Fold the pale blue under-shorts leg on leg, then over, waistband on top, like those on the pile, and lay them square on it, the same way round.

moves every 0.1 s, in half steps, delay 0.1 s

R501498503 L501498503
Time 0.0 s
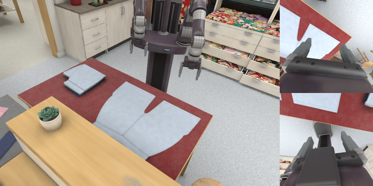C540 R502664548500600501403500526094e503558598 L581664482500600499597500475094e588573543

B503501502
B510503507
B521506515
B531510522
B541513529
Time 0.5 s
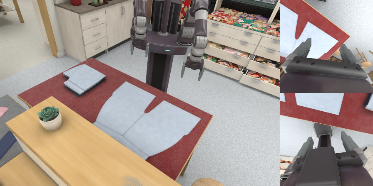C540 R505663542500600500403500523094e504558592 L585663479500600499597500478094e590573539

B549515534
B555518539
B560520542
B563521545
B564521546
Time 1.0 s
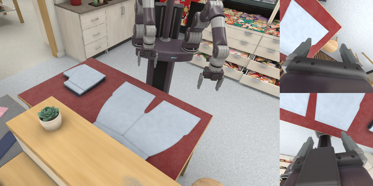C540 R518664506500600501400500509094e510558559 L607663454500600499600500491094e602573517

B563521545
B561520544
R499498504 B557519541
B552517537
B545514531
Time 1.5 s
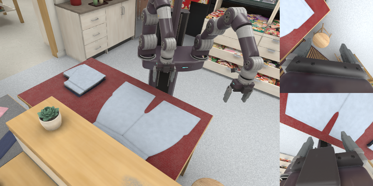C540 R541664468500600501400500493094e524558519 L637664431500600499600500507094e622573493

B536511525
B526508519
B515505512
hold
hold
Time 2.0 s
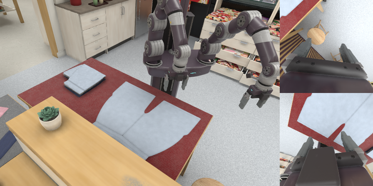C540 R554664452499600501401500486094e534557499 L652664422500600500599500514094e634572481

hold
hold
hold
hold
L499498502
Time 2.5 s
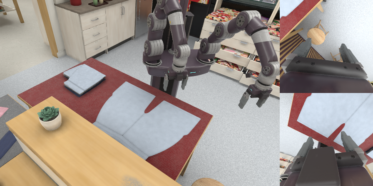C540 R553664452500600501401500486094e535558498 L651664423500600500599500514094e634573481

hold
hold
hold
R496500495500498500500 L495500504500506500500
R492500487500496500500 L489500505500514500500
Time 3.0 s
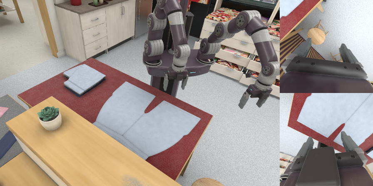C540 R553664453500600501401500486094e535558498 L651664423500600499599500514094e634573481

R490500483500494500500 L484500509500518500500
R488502482500494500496 L484500509500520500496
R487502479500494500500 L484500509500520500500
R487504479500492500496 L482502509500522500500
R487504477497492501500 L480504511500524500500
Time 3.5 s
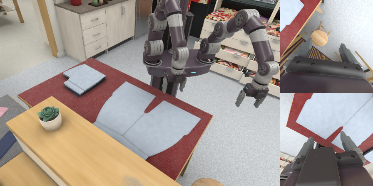C540 R550664447500600501402500480089e535559495 L647664424500600499600500497090e632572482

R485506475497492501500 L480506511500524500496
R485506475500492500500 L479506513500526500500
R485508473500490500496 L478506511500528500500
R484510470500490500500 L478508511500528500500
R484512470497490501500 L477512513500530500496
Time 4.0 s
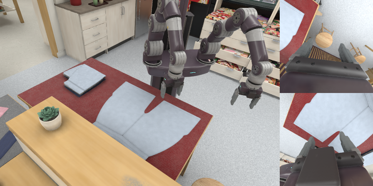C540 R546667440500600501404500472085e534561489 L642666427500600500596500473086e630571483

R483512469497490501500 L477512513500532500500
R483512469499490502495 L474512514500532500500
R481514468500490500500 L474514514499534502500
R481516468500488500500 L474518514502534501495
R480518465498488499500 L473518515502534501500
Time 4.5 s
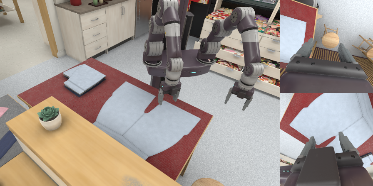C540 R541671431500600501407500463080e534564481 L635671430500600499584500445077e627570484

R482520463497488501495 L473518515500534500500
R482520463499488502500 L473518515499536502500
R480520465499488502500 L471520514499538502495
R480522465498488499500 L471522514500536500500
R480524465498488499495 L471524514500536500500
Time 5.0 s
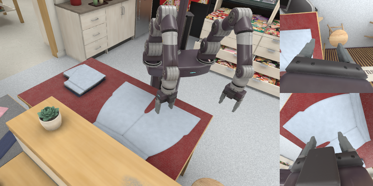C540 R536676421500600501412500453075e532570472 L628676433500600499561500421072e624571483

R480526462499490502500 L472526517500536500500
R480526462499488502500 L473526515500538500495
R482526463498488499500 L473526515500538500500
R480526465498488499495 L473526515500536500497
R480528465499488502500 L473526515499536502500
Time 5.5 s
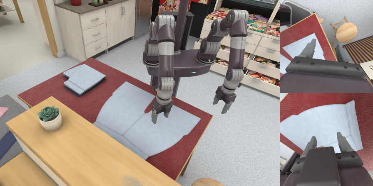C540 R531684411500600501417501444065e530577462 L621684437500600500531500405064e620573482

R482528463499488502500 L473528515499536502500
R483528464497488501500 L474528514500534500500
R482528466497490501495 L474528514500534500496
R482528466498490499500 L475528515500534500500
R484528467500490500500 L475528515500532500500
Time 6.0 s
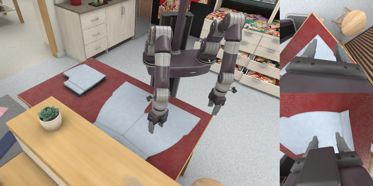C540 R525692401500600500424500435060e527587454 L613692440500600500499500400060e616576479

R484526470499490502500 L477528513499530502500
R484526470497490501496 L477528513501530503496
R486526471498490499500 L479526513500530500500
R486526471500490500500 L480526511500530500500
R486524474499492502500 L480526511500528500500
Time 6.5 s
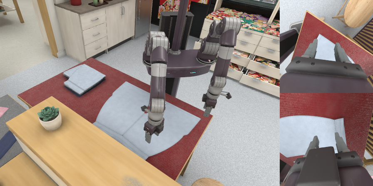C540 R521700393500600501430501428056e525597447 L607699443500600500471500404056e612580476

R488524475497492501497 L480524511500524500496
R487522477497492501500 L482522512499524502500
R489520478498492499500 L483522510499522502500
R490520479500492500500 L486520510500520500500
R491520482499494502500 L487518508500520500500
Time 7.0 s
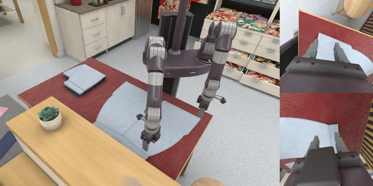C540 R517706386501600501436501423053e522607443 L602706445500600500450500413052e608585473

R491518484497494501500 L487518508500518500500
R493514485498496499497 L489516509500516500497
R496506492 L494508505499510502497
hold
R502498501499500502500
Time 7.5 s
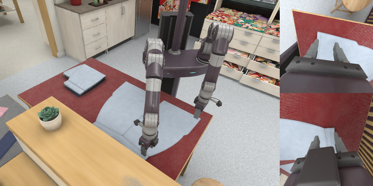C540 R515710382501600500439501421050e521615440 L599710446500600500439500421049e605588472

hold
hold
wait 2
R501496503
R502494504 L502498504
hold
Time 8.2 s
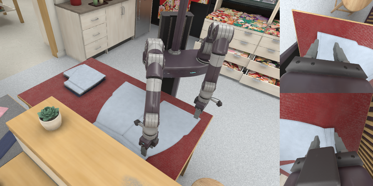C540 R515710382500600500439500421050e521615440 L599710446500600500439500421049e605588472

R502496504
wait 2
R501498503
R501502503 L502502501
R501506503500498500500 L502506501
R502510504 L502510501
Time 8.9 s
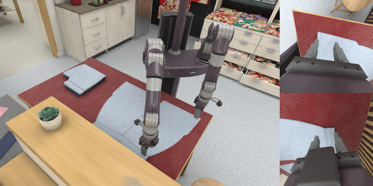C540 R515710382500600500439500421050e521614440 L600710447500600500439500421049e605588472

R502510504 L502510501
R501510503 L502510501
R502510501 L502510501
R502508501 L502510501500500500500
R502508501 L502510501
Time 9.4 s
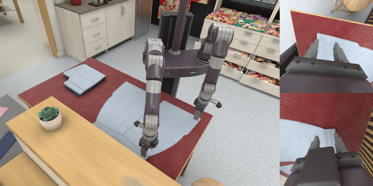C540 R515713382500600500440500420050e521617440 L600713446500600500439500421049e605591470

R501510503 L503510502
R501510503 L503510502
R501508503 L502510501
R501508503 L502510501
R501510503 L502510501
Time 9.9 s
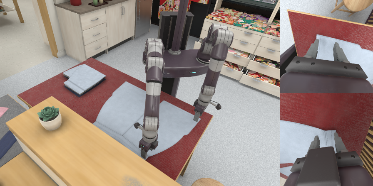C540 R515716382500600500440500420050e521619439 L600716446500600500439500421049e605593469

R502510501 L502510501
R503510502 L502510501
R502508504 L502510501
R501508503 L502510501
R501508503 L501510503
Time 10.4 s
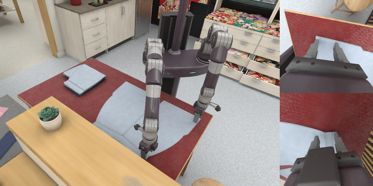C540 R516720382500600500440500420050e521622439 L600719446500600500439500421049e605596467

R501510503 L501510503
R501510503 L501510503
R502510501 L502510501
R502508501 L502508501
R501506503 L501508503
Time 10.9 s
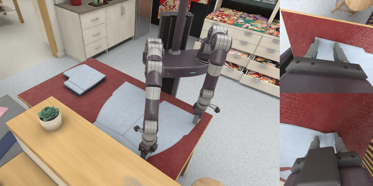C540 R516723382500600500440500420050e521624439 L600723446500600500439500421049e605599466

R501506503 L501506503
R501504503 L501506503
R501496503 L501498503
hold
R502496501
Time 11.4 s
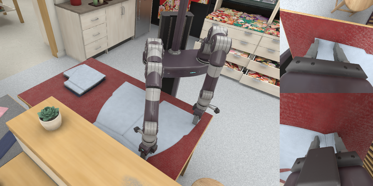C540 R516724383500600500440500420050e521626438 L600724446500600500439500421049e605600466

hold
hold
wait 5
R501500503 L502500501
R501502503 L502502501
R501504503 L501504503
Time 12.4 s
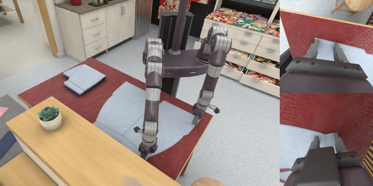C540 R516724382500600500440500420050e521626438 L600724446500600500439500421049e605600466

R502506501
hold
hold
L502504501
hold
hold
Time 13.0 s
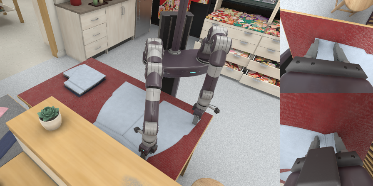C540 R516725382500600500440500420050e521626438 L600724446500600500439500421049e605600465

R501504503500500500494 L501504503500500500495
R502504504 L500504500
R504504505500500500495 L498504499500500500490
R504504508 L498504499
R504504508500500500494 L498504499500500500494
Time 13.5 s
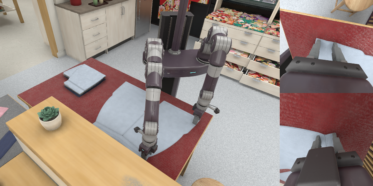C540 R516725382500600500440500420040e522626438 L600724445500600500439500420039e605600465

R506504509 L498504496
R506504509501500498495 L498504496500500500495
R505504511 L496504495
R505506511501500498495 L497502498500500500495
L498502496
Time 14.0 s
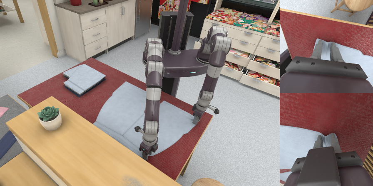C540 R516725383500600499440499420029e522625439 L599724445500600500440500420028e604601465

R506506509500500500494 L498504496500500500494
R507504512 L496504495
R507506512503500499494 L496504495498500499495
R506506509 L496502495
R506506509501500498495 L496502495500500500495
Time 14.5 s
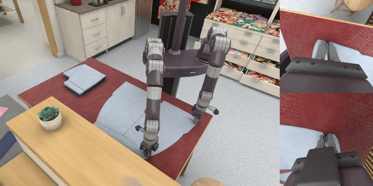C540 R517725385500600499440499420014e522623439 L599724444500600501440501420014e603601465

R508506510 L496504495
R507506512503500499495 L496504495499500502495
R507506512503500499495 L496502495497500501495
R505506511 L497504493
R505506511 L496504495
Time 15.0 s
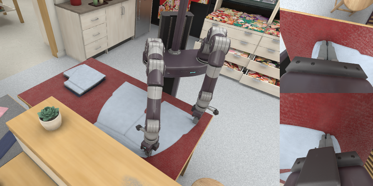C540 R518724386500600499439499420004e523622439 L598724443500600501440501420006e603601465

R504506508
L498504499
hold
hold
R503500507 L498494499499502502500
R503494507502500497500 L497484501
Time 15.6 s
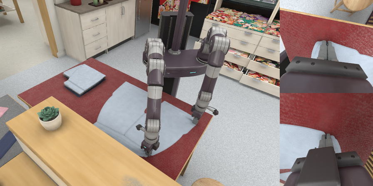C540 R518724386500600499439499420004e523622439 L597723442500600501439501420006e603601465

R503488507501500496500 L496476502497500501500
R500482507498500496500 L498470503
R498480506496500495500 L497466505
R498478506496500495500 L495462507498500499500
R497476505496500495500 L494458508
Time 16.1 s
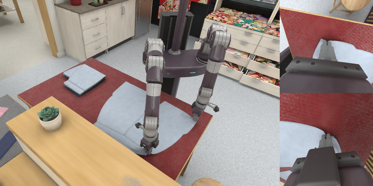C540 R518721387504600498439501420004e522618440 L596716442500600499439499421003e603595468

R495474504496500495500 L492454509
R494474505495500494500 L490452510
R495472507496500492500 L488450511498500499500
R494470508496500492500 L485448514499500497500
R492470509495500494500 L484448516
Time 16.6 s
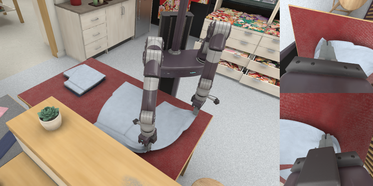C540 R517715388509599494440501420004e519611442 L593704445501600498439499421003e602585475

R492470509495500494500 L480446518
R492470509496500492500 L479446520498500499500
R489468509496500492500 L476446520
R488468511494500491500 L475446522499500497500
R488470511494500491500 L473448525
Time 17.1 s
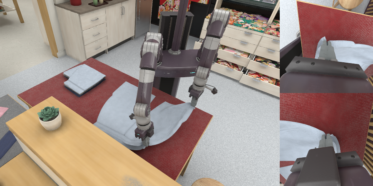C540 R514707390516598489440501420004e515603446 L587690449503600497439499421003e601575485

R487472513496500492500 L470450526
R487472513495500494500 L470452526498502499500
R487472513495500494500 L470454526
R488474514496500492500 L469456527
R487474513496500492500 L469460527501498498500
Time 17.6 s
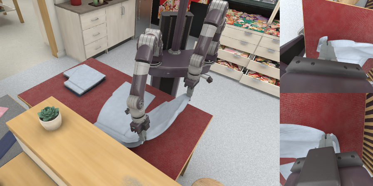C540 R510700393523596484440501420004e511597450 L579677456504600495439499421003e600567496

R487476513495500494500 L469464527
R485478511495500494500 L468466526498500499500
R487480513495500494500 L470470526
R488482514495500494500 L471472524
R489482512496500495500 L471476524501500498500
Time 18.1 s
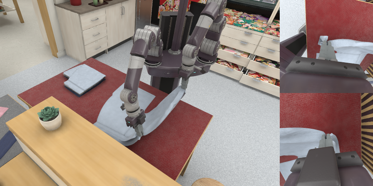C540 R506695396529593479440500420004e507592455 L571668463506600494439499421003e599563504

R488484511496500495500 L474478524
R490488510498500496500 L478482521500500500500
R490488510498500496500 L480484518
R492488509498500496500 L481486516500500500500
R494490508498500496500 L485488514
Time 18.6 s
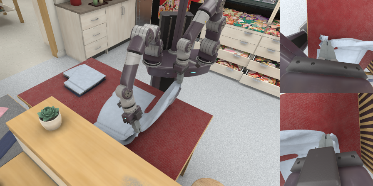C540 R503691398533591476440501420004e504590458 L564663468506600494439499421003e598562508

L490492510
hold
hold
L503500502
hold
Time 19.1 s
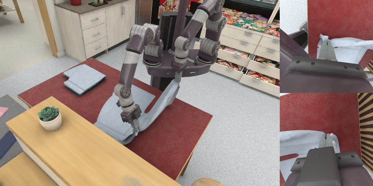C540 R503691399534591475440501420004e503589458 L562662469506600495439500421003e597561509

hold
hold
L502500504
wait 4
L503498502
hold
hold
hold
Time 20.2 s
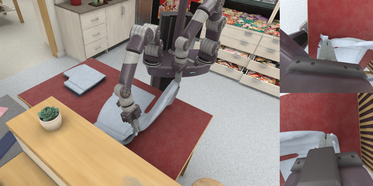C540 R503691399534591475440501420004e503589458 L562662469506600495439500421003e597561509

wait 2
B497497500
B490490500
B480480500
L494496508 B470471500
B463463500
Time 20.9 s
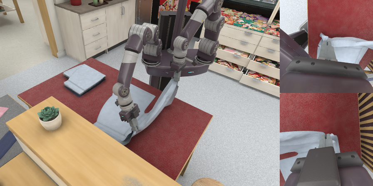C540 R499691401533591476440501420004e498589462 L559662472506600495439500421003e593561513

R494498505 B458458500
B456456500
B456457500
B459460500
B465466499
